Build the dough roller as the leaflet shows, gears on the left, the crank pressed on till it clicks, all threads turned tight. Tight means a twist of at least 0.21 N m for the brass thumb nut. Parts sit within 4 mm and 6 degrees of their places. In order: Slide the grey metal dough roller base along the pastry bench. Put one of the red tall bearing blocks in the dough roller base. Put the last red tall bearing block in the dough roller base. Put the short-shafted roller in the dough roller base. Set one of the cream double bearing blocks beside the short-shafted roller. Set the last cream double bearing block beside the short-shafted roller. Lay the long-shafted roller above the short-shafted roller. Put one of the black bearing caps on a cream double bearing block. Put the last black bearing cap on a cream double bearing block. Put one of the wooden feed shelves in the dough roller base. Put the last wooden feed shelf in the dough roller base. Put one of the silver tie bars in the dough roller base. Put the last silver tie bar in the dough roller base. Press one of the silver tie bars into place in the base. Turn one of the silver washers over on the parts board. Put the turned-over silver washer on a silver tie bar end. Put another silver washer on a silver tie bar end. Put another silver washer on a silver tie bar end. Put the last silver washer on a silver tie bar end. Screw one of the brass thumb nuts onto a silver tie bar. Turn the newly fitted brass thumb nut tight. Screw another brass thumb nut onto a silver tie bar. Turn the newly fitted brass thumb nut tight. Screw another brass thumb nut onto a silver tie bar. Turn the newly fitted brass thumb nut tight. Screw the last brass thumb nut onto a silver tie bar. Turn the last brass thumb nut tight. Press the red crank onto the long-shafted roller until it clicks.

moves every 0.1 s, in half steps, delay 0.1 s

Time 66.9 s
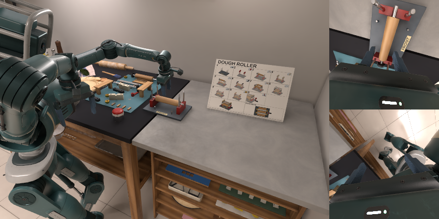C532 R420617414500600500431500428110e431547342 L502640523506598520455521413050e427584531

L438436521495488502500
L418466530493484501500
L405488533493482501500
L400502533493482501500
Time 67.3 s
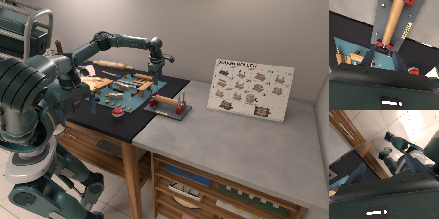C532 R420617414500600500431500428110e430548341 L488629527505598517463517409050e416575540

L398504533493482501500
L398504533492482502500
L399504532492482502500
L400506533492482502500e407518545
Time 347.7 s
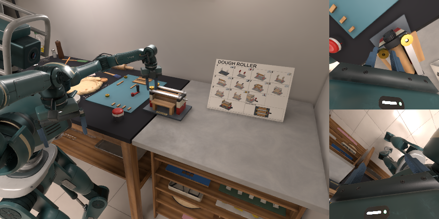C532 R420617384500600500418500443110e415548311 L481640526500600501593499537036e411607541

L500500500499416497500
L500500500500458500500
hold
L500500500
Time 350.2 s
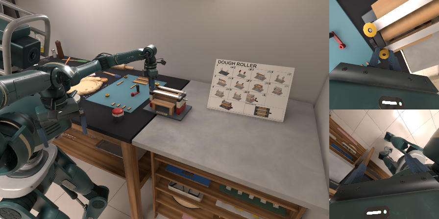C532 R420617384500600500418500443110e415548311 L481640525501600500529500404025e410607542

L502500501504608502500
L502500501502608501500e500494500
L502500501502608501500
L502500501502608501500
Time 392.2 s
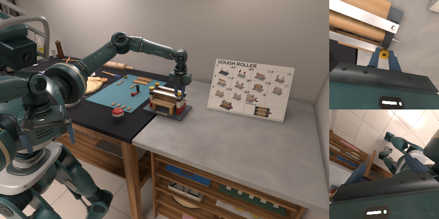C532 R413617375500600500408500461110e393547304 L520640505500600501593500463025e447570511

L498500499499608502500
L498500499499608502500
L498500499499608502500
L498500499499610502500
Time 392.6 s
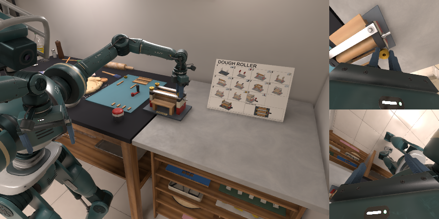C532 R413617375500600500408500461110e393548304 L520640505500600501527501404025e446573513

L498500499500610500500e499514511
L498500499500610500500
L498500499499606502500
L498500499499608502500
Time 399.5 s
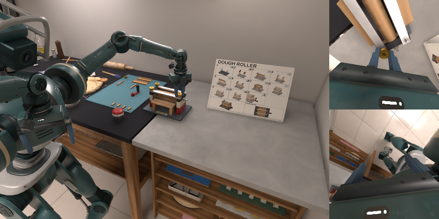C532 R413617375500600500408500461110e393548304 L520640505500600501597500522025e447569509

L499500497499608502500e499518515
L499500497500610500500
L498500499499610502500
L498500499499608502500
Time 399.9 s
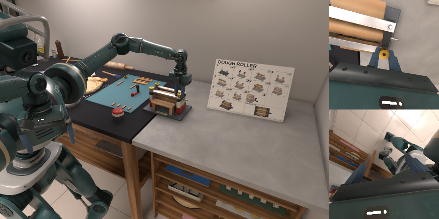C532 R413617375500600500408500461110e393547304 L520640505500600501583500444025e446572512

L499500497499608502500
L498500499499606502500
L498500499499606502500e500516509
L498500499499608502500
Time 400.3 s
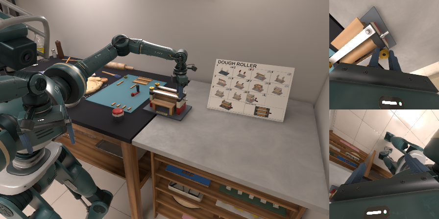C532 R413617375500600500408500461110e393547304 L520640505500600501518501402025e446574513

L498500499499610502500
L498500499499608502500
L498500499499608502500
L498500499499608502500
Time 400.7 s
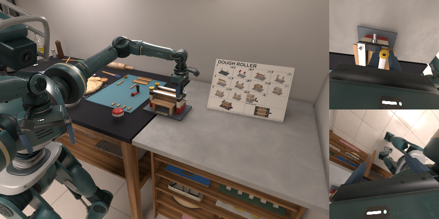C532 R413617375500600500408500461110e393548304 L520640505500600501440501420025e446576515

L498500499499610502500
L498500499499608502500
L500500500499606502500
L500500500499608502500
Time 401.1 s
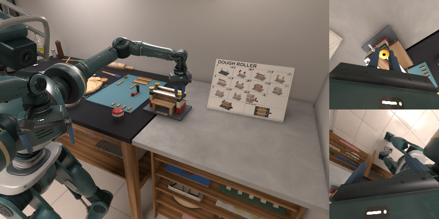C532 R413617375500600500408500461110e393548304 L520640505500600501401500488025e446577516

L500500500499608502500e500494496
L500500500499610502500
L500500500500608500500
L500500500500608500500
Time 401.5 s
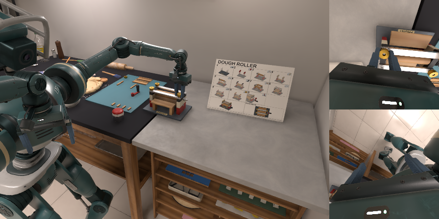C532 R413617375500600500408500461110e393547304 L520640505500600500423500564025e446577516

L500500500502608501500
L500500500502582501500
L500500500500540500500
hold
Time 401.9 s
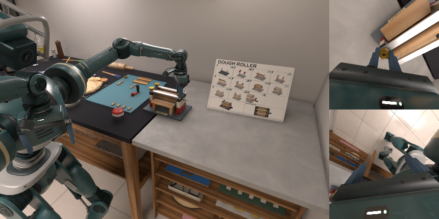C532 R413617375500600500408500461110e393547304 L520640505500600500480500598025e446578516

hold
L500500500502500501511
hold
L500500500500500500500
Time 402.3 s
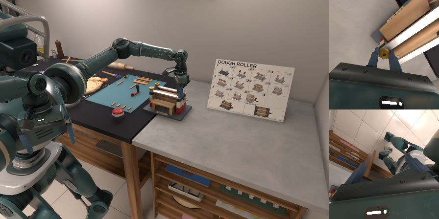C532 R413617375500600500408500461110e393547304 L520640505500600501481499598032e446578516

hold
L500500500500492500500
L501500498500456500500e500502500
L501500498500416500500
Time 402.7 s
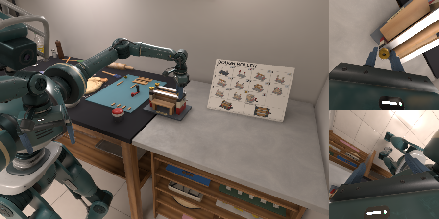C532 R413617375500600500408500461110e393547304 L520640505500600501475499597036e446578516

L500500500500396500500
L500498500500390500500
L499500502500390500500
L500500500500392500500e499494497
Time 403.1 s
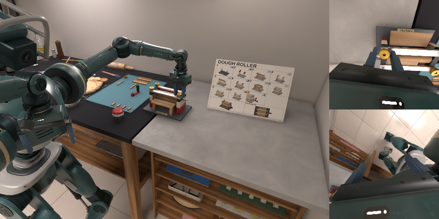C532 R413617375500600500408500461110e393547304 L520640505500600500415499552036e446577515

L500500500500392500500
L500500500500394500500
L500500500501392498500
L500500500502392501500
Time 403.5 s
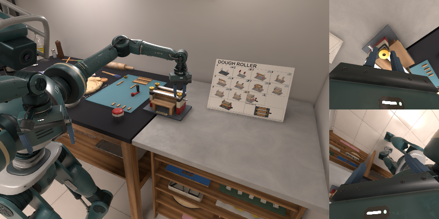C532 R413617375500600500408500461110e393547304 L520640505500600500403500474036e446575514

L500500500500394500500e501494494
L500500500500392500500
L498500499500392500500
L500500500500390500500
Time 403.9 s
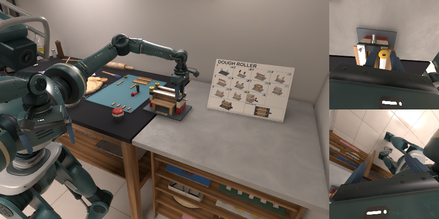C532 R413617375500600500408500461110e393548304 L520640505499600500452500412036e446573513

L500500500500392500500
L500500500502394501500e500490491
L500500500502392501500
L500500500500392500500
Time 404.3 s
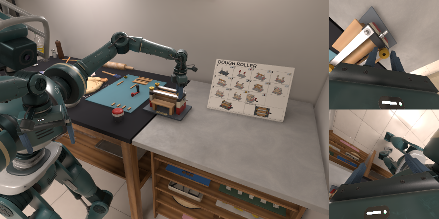C532 R413617375500600500408500461110e393548304 L520640505499600500531501405036e447570510

L500500500501392498500
L500500500502392501500
L501500498500392500500e502498496
L500500500500390500500
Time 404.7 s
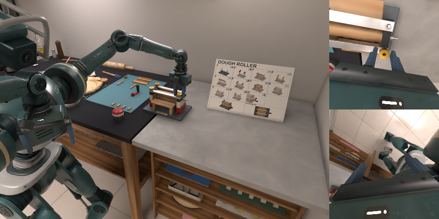C532 R413617375500600500408500461110e393548304 L520640505500600500591501458036e447567507

L499500502500394500500e498502504
L500498500500392500500
L500500500500390500500e501502503
L501500498502394501500
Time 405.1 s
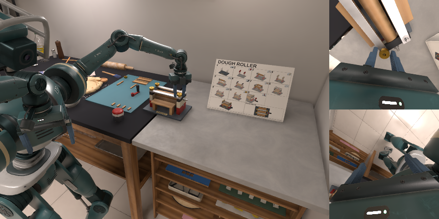C532 R413617375500600500408500461110e393548304 L520640505500600500593500537036e447567507

L500502500502394501500e500494491
L500500500500400500500
L500500500500436500500
hold
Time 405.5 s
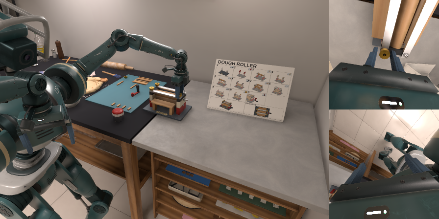C532 R413617375500600500408500461110e393548304 L520641505500600500549500587036e447566506

hold
L500500500500500500500
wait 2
L500500500500500500464
hold
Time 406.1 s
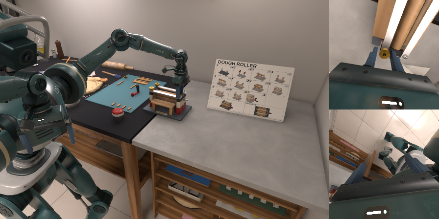C532 R413617375500600500408500461110e393548304 L520640505500600501540499592036e448565505

hold
L498500499
L498500499500508500500
L498500499500546500500
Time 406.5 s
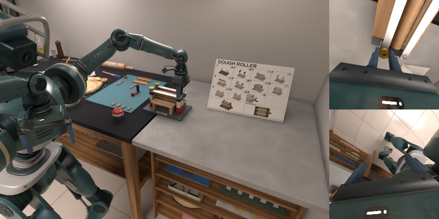C532 R413617375500600500408500461110e393548304 L520640505500600501540499592026e448565505

L498500499500586500500
L499500497497604501500
L499500497499608502500
L499500497499608502500e498518517
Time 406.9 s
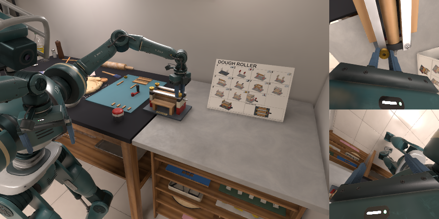C532 R413617375500600500408500461110e393548304 L520640505500600501587500550025e447567507

L499500497499606502500
L499500497497610501500
L499500497497608501500
L499500497499610502500
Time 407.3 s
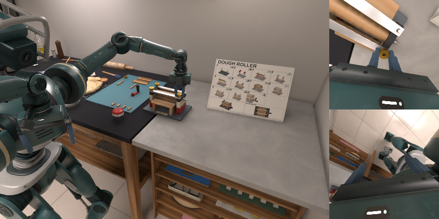C532 R413617375500600500408500461110e393548304 L520640505500600501596500472025e447570511

L499500497499608502500
L499500497499608502500e499516511
L498500499499608502500
L498500499499608502500
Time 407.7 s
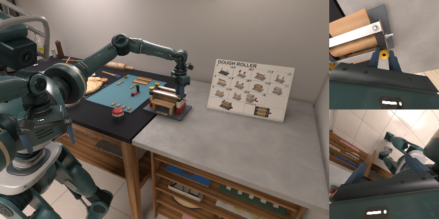C532 R413617375500600500408500461110e393548304 L520641505500600501545501411025e446573513

L498500499499608502500
L498500499499608502500
L498500499500608500500e500514509
L498500499500610500500
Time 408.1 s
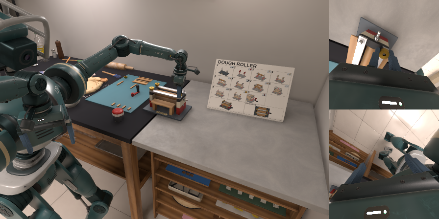C532 R413617375500600500408500461110e393548304 L520641505500600501467501405025e446575514

L498500499500608500500
L498500499499610502500
L498500499499608502500
L500500500500608500500
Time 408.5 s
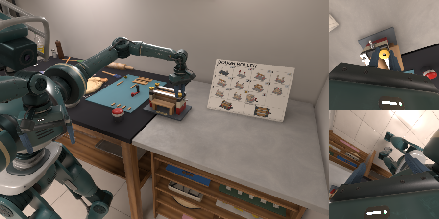C532 R413617375500600500408500461110e393548304 L520641505500600501409500459025e446577515

L500500500500608500500
L500500500499608502500
L500500500499610502500e500494496
L500500500500608500500
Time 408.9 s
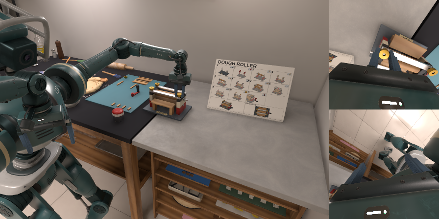C532 R413617375500600500408500461110e393548304 L520641505500600500408500539025e446578516

L500500500500606500500
L500500500500610500500
L500500500500602500500
L500500500500564500500
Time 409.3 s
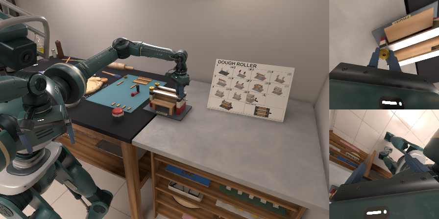C532 R413617375500600500408500461110e393548304 L520641505500600500463500593025e446578516

hold
L500500500500504500500
hold
hold
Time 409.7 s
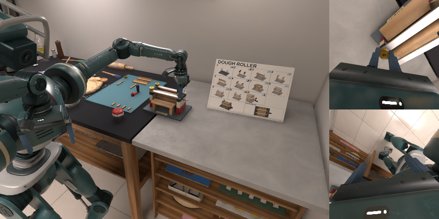C532 R413617375500600500408500461110e393548304 L520641505500600500481500598025e446578516

L500500500500500500511
hold
hold
hold
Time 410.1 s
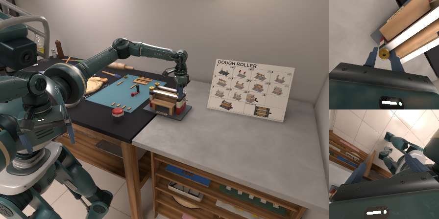C532 R413617375500600500408500461110e393548304 L520641505500600500482500598036e446578516

L500500500500492500500
L500500500500454500500
L501498498500414500500
L500498500502396501500e500494496
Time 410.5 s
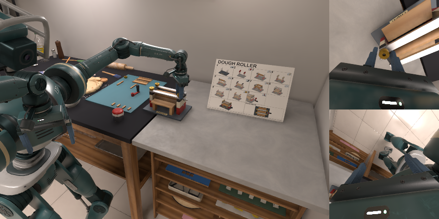C532 R413617375500600500408500461110e393548304 L520641505500600500460500591036e446578516

L500500500500392500500
L500502500500390500500
L500500500500392500500
L500500500500392500500
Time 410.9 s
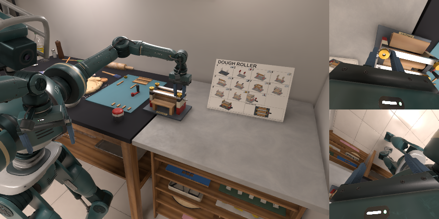C532 R413617375500600500408500461110e393547304 L520641505500600501406499534036e446576515

L500500500500392500500
L500500500500394500500e500494496
L500500500501394498500
L500500500502392501500
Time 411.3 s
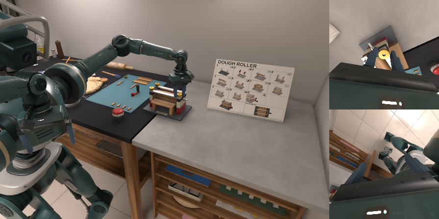C532 R413617375500600500408500461110e393548304 L520641505500600500410500456036e446574513

L500500500500390500500
L500500500500392500500
L498500499500394500500e501492494
L500500500500390500500
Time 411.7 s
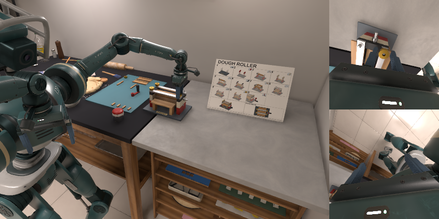C532 R413617375500600500408500461110e393548304 L520641505499600500471500404036e447571511

L500500500500392500500
L500498500502392501500
L500500500502394501500
L500500500500392500500
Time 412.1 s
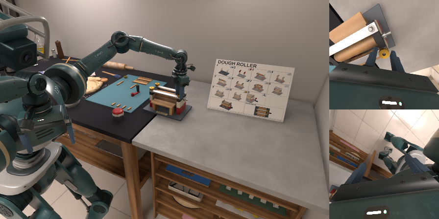C532 R413617375500600500408500461110e393548304 L520641505499600500550501413036e447569509

L500500500501392498500e500496500
L500500500502394501500
L500502500500392500500e501504503
L500500500500392500500
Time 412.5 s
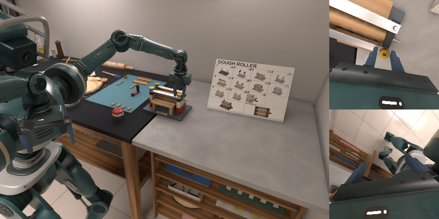C532 R413617375500600500408500461110e393548304 L520641505500600500597501476036e447567507

L500500500500392500500e499500502
L500498500502392501500e500500500
L500502500500392500500
L500500500500392500500
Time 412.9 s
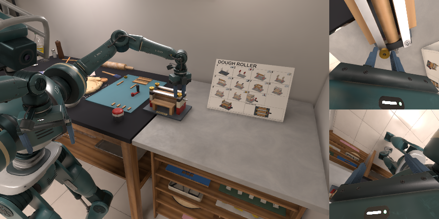C532 R413617375500600500408500461110e393548304 L520641505500600500584500555036e447567507

L500498500500400500500
L500500500500438500500
L500500500500480500500
hold
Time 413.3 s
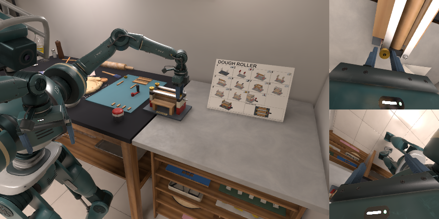C532 R413617375500600500408500461110e393548304 L520641505500600500540500592036e448565504

L500500500
L500500500500500500464
hold
hold
hold
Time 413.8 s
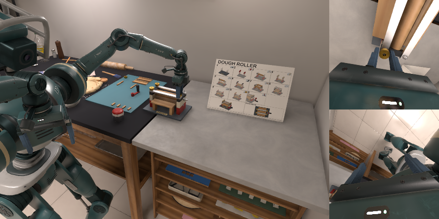C532 R413617375500600500408500461110e393548304 L520641505500600500540500592029e448565504

L499500497500508500500
L499500497500544500500
L499500497500584500500e497514519
L499500497500602500500
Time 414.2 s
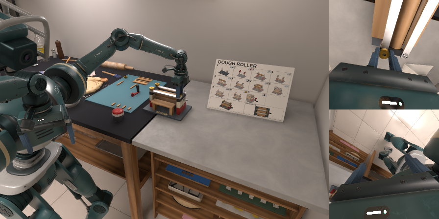C532 R413617375500600500408500461110e393548304 L520641505500600501552499585026e448565505

L499500497499608502500
L498500499499608502500
L498500499499608502500
L499500497499608502500
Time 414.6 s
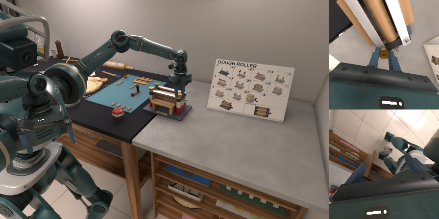C532 R413617375500600500408500461110e393548304 L520641505500600501597500525025e447568508

L499500497499606502500
L498500499499606502500e499518515
L498500499499606502500
L498500499499606502500
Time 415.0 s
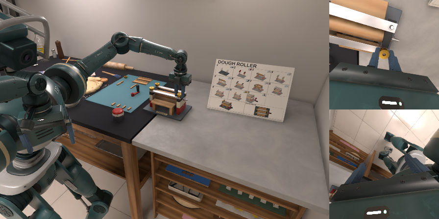C532 R413617375500600500408500461110e393548304 L520641505500600501585500448025e446571511

L498500499500606500500
L499500497500608500500
L499500497500606500500
L498500499499604502500e500516509
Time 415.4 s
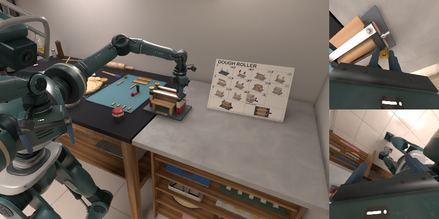C532 R413617375500600500408500461110e393548304 L520641505500600501522501402025e446573513

L498500499499606502500
L498500499500606500500
L500500500500606500500
L500500500499606502500
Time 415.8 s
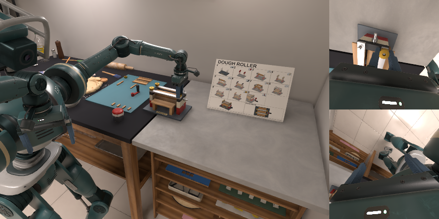C532 R413617375500600500408500461110e393548304 L520641505500600501446501416025e446576515

L500500500499604502500
L498500499499604502500
L498500499499606502500
L498500499499608502500
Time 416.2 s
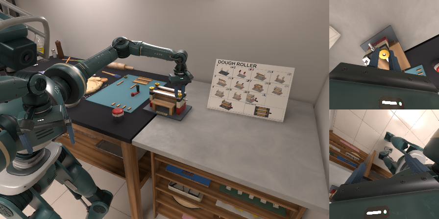C532 R413617375500600500408500461110e393548304 L520641505500600501402500479025e446577515

L500500500499606502500
L498500499499608502500e502496496
L500500500500608500500
L500500500500612500500
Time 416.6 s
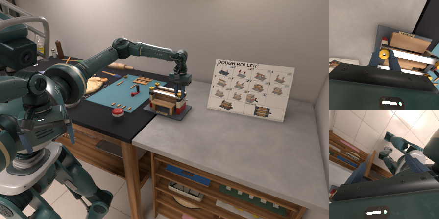C532 R413617375500600500408500461110e393548304 L520641505500600500415500553026e446578516

L500500500500604500500
L500500500500564500500
L500500500500524500500
hold
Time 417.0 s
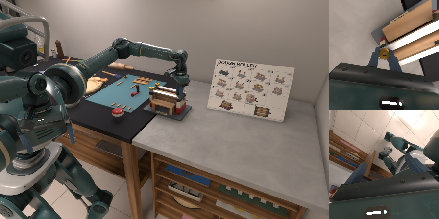C532 R413617375500600500408500461110e393548304 L520641505500600500467500595025e446578516

hold
L500500500500500500511
hold
hold
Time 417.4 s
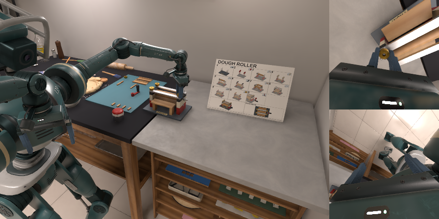C532 R413617375500600500408500461110e393548304 L520641505500600500469500595030e446578516

hold
L500500500500494500500
L500500500500458500500
L500500500500418500500
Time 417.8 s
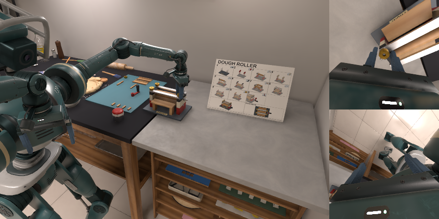C532 R413617375500600500408500461110e393548304 L520641505500600500467500595036e446578516

L501500498500400500500
L500500500500394500500
L500500500500396500500e502494496
L500500500500396500500
